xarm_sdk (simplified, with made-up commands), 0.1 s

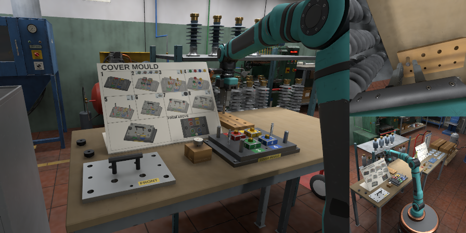R 716 -371 74, 0 0 -100, -97 26 0, 26. Base. Camera 81 434 315, 75 -60 -30, -62 -78 1
arm.set_servo_cartesian([715.7, -370.8, 74.2, 179.9, 0.1, -105.0])
arm.set_gripper_position(199)
base.move(0.0, 0.0, 0.0)

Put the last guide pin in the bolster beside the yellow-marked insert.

arm.set_servo_cartesian([715.2, -371.1, 60.4, 179.9, 0.1, -105.0])
